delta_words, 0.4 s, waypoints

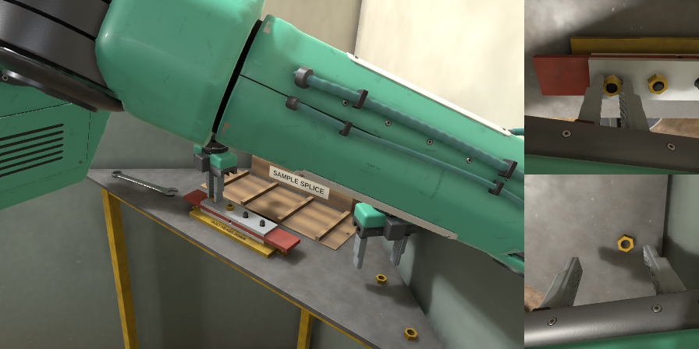R 249 496 637, 0 100 0, 98 0 19, 68. L -93 488 855, -1 100 0, 65 0 -76, 18. Base. Camera 1403, 2 45 89, 100 -4 0

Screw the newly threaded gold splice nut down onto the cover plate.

R right 0 L away 1 cw 53 close 4 B500500500
